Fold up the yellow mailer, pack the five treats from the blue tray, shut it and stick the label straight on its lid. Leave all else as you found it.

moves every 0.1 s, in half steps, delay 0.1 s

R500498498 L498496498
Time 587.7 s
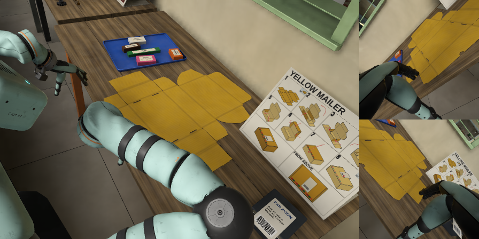C546 R490647362500600500575500566081t513490603i518589604m503590605e527598295 L429655429500600500425500434081t513510603i518411604m503410605e337617423

R498490496e496488496 L498490496
R496474494e487462487 L498474496e498466494
R496458494502500498500e481442483 L496456494502500498500e497448490
R496446494e477434480 L494446494e497434488
R498452496e481442483 L496450496e497422486
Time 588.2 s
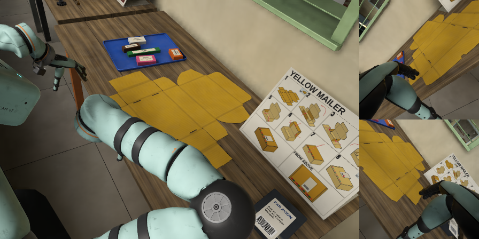C546 R489641361501600500575499566081t513490603i518589604m503590605e524590293 L429648429501600501425501434081t513510603i518411604m503410605e336612422

R500460498e485452487 L498458496e501418484
R502464500e487456489 L502462498e501416482
R502466500e489458491 L502466500e503412480
R502464498e487456491 L500464498e506396472
R500464496e487454489 L498462498e512376463
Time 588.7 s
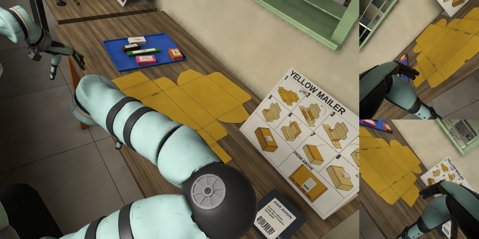C546 R489629361501600500575499566081t513490603i518589604m503590605e518572288 L429637429500600500425500434081t513510603i518411604m503410605e337585415

R500470496e488456493 L498468498500500500500e525370458
R502484498500500502500e492468497 L498482498e532394464
R504498500e496488500 L500496498e523446479
Le510488495
hold
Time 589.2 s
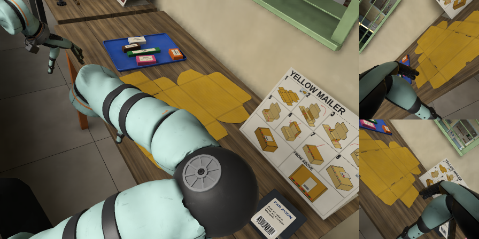C546 R490626361500600500575500566081t513490603i518589604m503590605e516565287 L429633429500600500425500434081t513510603i518411604m503410605e341563408

L500494498500500500500
L496494496
B501503499
L498494496 B503510495
B506521491
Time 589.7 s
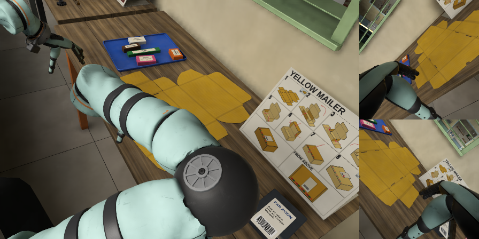C546 R490626362500600500575500566081t513490603i518589604m503590605e516565288 L429633430500600500425500434081t513510603i518411604m503410605e341563409

R496498506 B510532486
B513541482
B515549479
B518555476
B519559474
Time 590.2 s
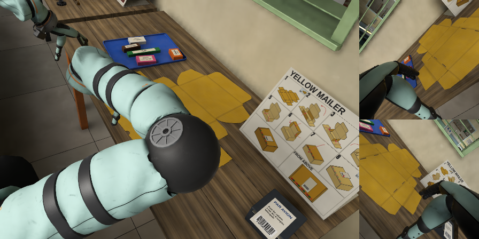C546 R484626377500600500579500561081t513490603i518589604m503590605e507565299 L428633449500600500421500439081t513510603i518411604m503410605e340563430

B520561473
B520560473
B518557474
B516553477
B515546480
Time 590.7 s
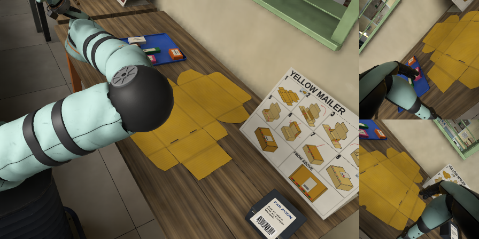C546 R478626402500600500586500552081t513490603i518589604m503590605e491565324 L431633480500600500414500448081t513510603i518411604m503410605e341563474

B512537484
B509528488
B505518492
hold
hold
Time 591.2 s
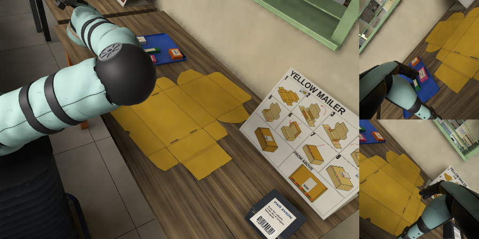C546 R477626412500600500588500548081t513490603i518589604m503590605e487565332 L432633491500600500412500452081t513510603i518411604m503410605e343563488

hold
hold
hold
hold
hold
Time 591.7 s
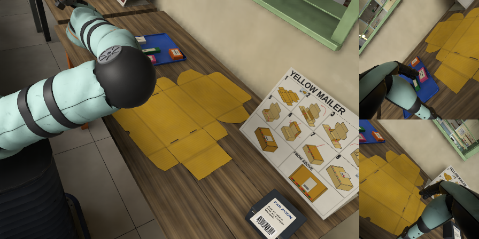C546 R477626411500600500588500548081t513490603i518589604m503590605e487565333 L432633491500600500412500452081t513510603i518411604m503410605e342563489

hold
hold
hold
hold
L500494506500500498500
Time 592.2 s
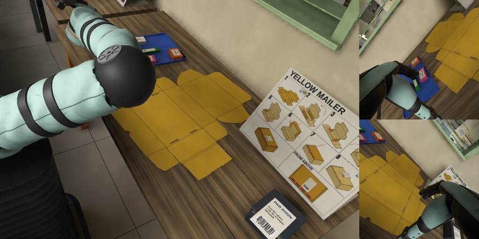C546 R477626411500600500588500548081t513490603i518589604m503590605e487565333 L432633490500600500412500452081t513510603i518411604m503410605e342563488

L501488518502496494500
L504480536505494490500e485530517
L505476552505492486500e476550527
L503476570505488484500e474566530
L503480584505484482500e476582535
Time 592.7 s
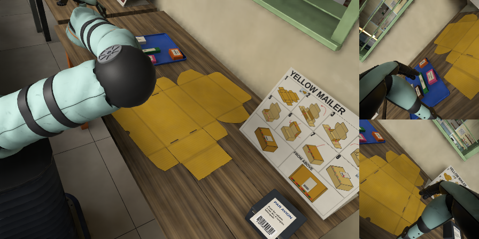C546 R477626411500600500588500548081t513490603i518589604m503590605e487565333 L434629501508600503415509447081t513510603i518411604m503410605e338570492

L502490594505480482500e482602537
L502506596503478484500e494616536
L506526591501480488500e508626531
L515550579499480492500e529640524
L530572562494482498500e557646518
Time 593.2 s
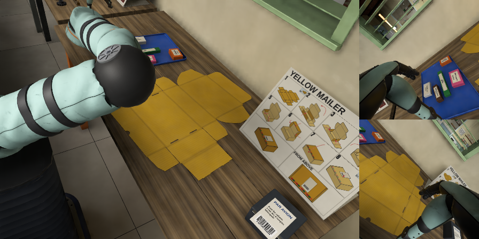C546 R477626411500600500588500548081t513490603i518589604m503590605e487565333 L437634529522597506430520431081t513510603i518411604m503410605e337607503

L546586535492486503500e580642505
L564602508490492507500e599638490
L580598479489498511500e612616477
L589594450491502517500e620598466
L595582428493508520500e623580456
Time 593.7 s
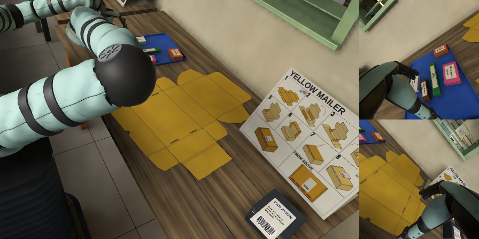C546 R477626411500600500588500548081t513490603i518589604m503590605e487565332 L455661529512599496432505426081t513510603i518411604m503410605e364641500

L594564416497512518500e616560447
L584550409499514516500e604544445
L570536410499516516500e590530448
L557522422501514514500e573518455
L542512439501512510500e554510463
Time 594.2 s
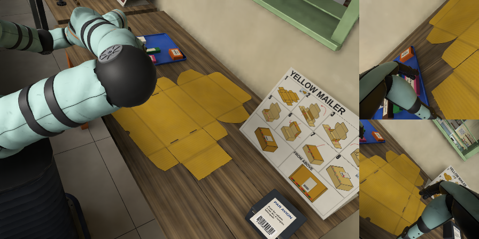C546 R477626411500600500588500548081t513490603i518589604m503590605e487565333 L475674508496600492424492435081t513510603i518411604m503410605e387651488

L525506460502508504500e534506476
L509500483
L500496494500500500500
hold
hold
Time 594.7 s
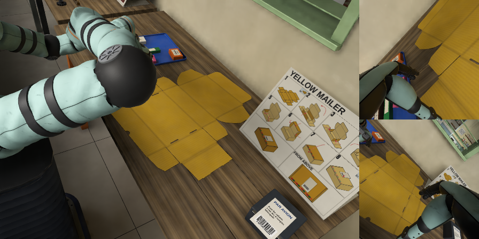C546 R477626411500600500588500548081t513490603i518589604m503590605e487565333 L480676501492599493422489438081t513510603i518411604m503410605e395653483

hold
hold
hold
L496494498
L496492498
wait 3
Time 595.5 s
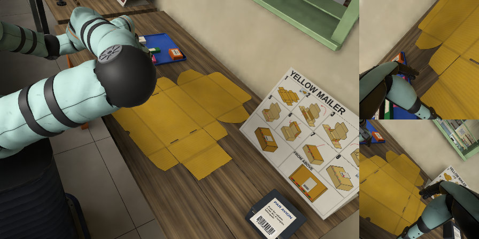C546 R477626411500600500588500548081t513490603i518589604m503590605e487565333 L480676501492599493422489438081t513510603i518411604m503410605e394653483

R498498498
R492504501502504506500
R484512505505508518500
R473520510508514531500e512522505
R463528516511522543500e513528509
R450534523512530555500e517540515
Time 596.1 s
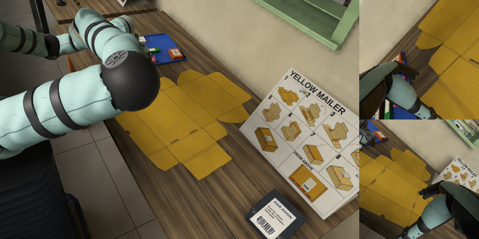C546 R471631414478597507590518539081t513490603i518589604m503590605e489569334 L480676501492599493422489438081t513510603i518411604m503410605e394652483

R438532528514540569500e521552513
R430526534511548581500e523562514
R427516539508560593500e521570513
R427504547503572606500e521584509
R434488556494580620500e520594505
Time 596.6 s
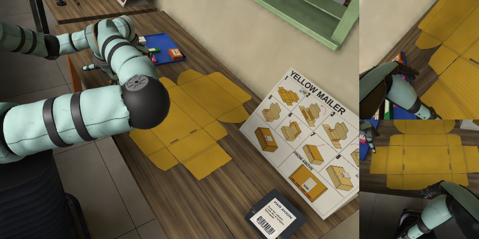C546 R450636425426553541558581500081t513490603i518589604m503590605e494587338 L480676501492599493422489438081t513510603i518411604m503410605e394653483

R452474563483588631500e514602505
R478464567471594642500e508612499
R512460567460594654500e500620494
R550466565449592667500e491626487
R588484560442586679500e481630483
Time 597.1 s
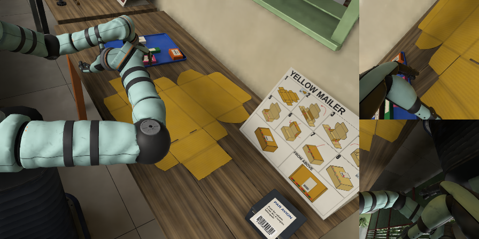C546 R450625446468491594421557478081t513490603i518589604m503590605e496615338 L480676501492599493422489438081t513510603i518411604m503410605e394652483

R625506550444582687500e471628480
R676522541458584682500e465614482
R735520529478596651500e468582492
R768514505489606604500
R768516471489608569500e487524517
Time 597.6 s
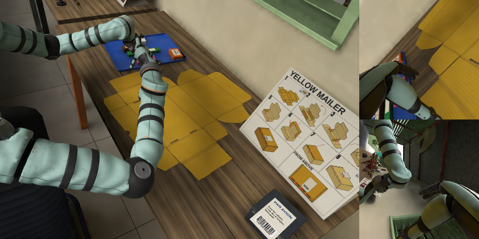C546 R506630457542533585451430551081t513490603i518589604m503590605e489638336 L480676501492599493422489438081t513510603i518411604m503410605e394653483

R743530438482600557500e491514521
R702552411474590558500e492510524
R657570396472578560500e492508524
R613582391472566562500e494506524
R571586396472554562500e494502524
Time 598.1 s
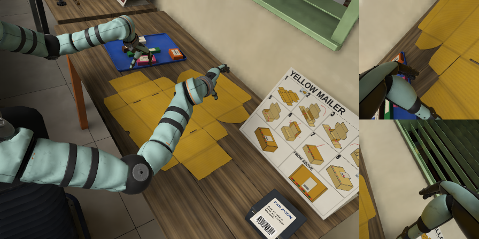C546 R556646435558574533534440572081t513490603i518589604m503590605e488639339 L480676501492599493422489438081t513510603i518411604m503410605e394652483

R536584404472540560500e497498522
R509576418474530558500e499496520
R492566431479522553500e501496520
R482552445483514547500e499494518
R477540456487508539500
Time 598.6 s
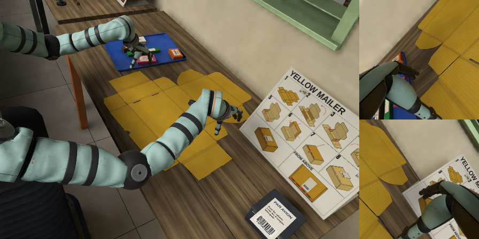C546 R561669412514599501576488564081t513490603i518589604m503590605e487640342 L480676501492599493422489438081t513510603i518411604m503410605e394653483

R478530467490504529500
R481518477493502522500
R487508487495502514500
R492500493
R496496498498500502500
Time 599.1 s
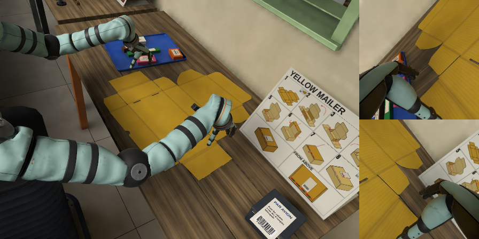C546 R556676405492600494578510561081t513490603i518589604m503590605e487639343 L480676501492599493422489438081t513510603i518411604m503410605e394652483

hold
hold
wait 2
R496494498
R494492498
hold
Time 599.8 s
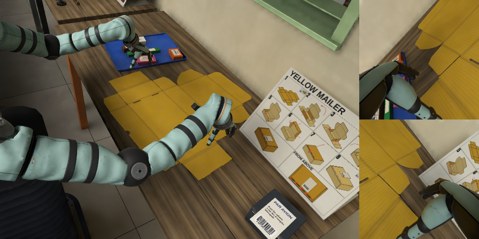C546 R556676405492599493578511561081t513490603i518589604m503590605e487639344 L480676501492599493422489438081t513510603i518411604m503410605e394652483

hold
hold
R496524498 L498524500
R496552498 L498552500
R496562498 L496562498
R496558498 L496558498
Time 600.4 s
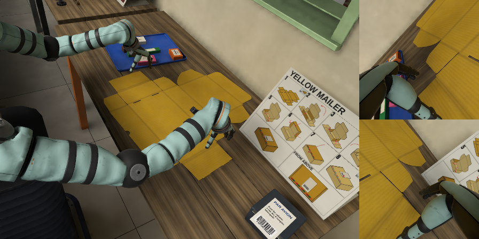C546 R555683405492599493578511561081t513490603i518589604m503590605e486641344 L480683501492599493422489438081t513510603i518411604m503410605e393655482

R494542496 L496544498
R492524495 L494526496
R487510491 L490510493500502500500
R477504484500502500500 L485502489500504500500
R465504478500504502500 L477502486
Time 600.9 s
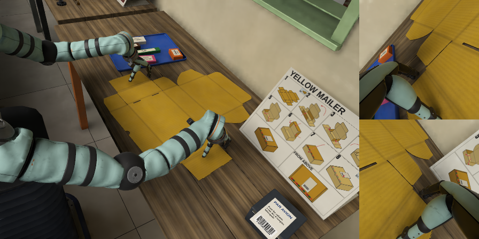C546 R553692404492600494579510561081t513490603i518589604m503593604e484646342 L478692501492600494421490439081t513510603i518411604m503407604e390658481

R456502471500504502500m500496501 L469502482498504502500m500504501
R450502467498504502500m500494501 L465500480498504502500m500505501
R448502467498506504500m500494502 L465500480500504502500
R450500467i500498501 L467500482498504502500m500506502
R452502469498504504500m501495502 L467500482498504502500m500505502
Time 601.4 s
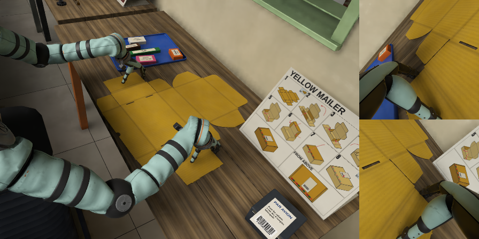C546 R543692397493600495581509558081t513490603i518590604m503592604e479655330 L471692496493600495419491442081t513510603i518410604m503409605e383661481

R452502469498504504500m501494502 L465500480498504502500
R450502469498504504500m500494501 L465502480498506504500m500506501
R450502469498506504500m500494501 L465502482
R450502469m500494501 L465502482498504502500
R450502469498504504500 L467502480498504502500m500506501
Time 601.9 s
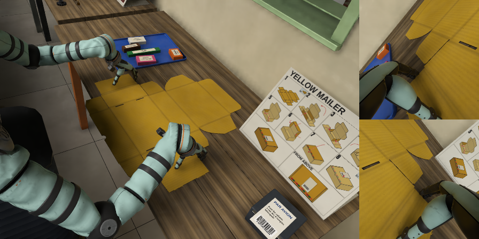C546 R530692389493600495583509555081t513489603i518589604m504590605e472662319 L463692491492600495417491445081t513510603i518410604m503409605e375664480

R450502469498506504500 L467502480498504504500
R450502469 L465502480498506504500
R452502471498504504500 L465502480
R463502478 L473502484498502502500
R475502484498502502500 L483502491498502502500
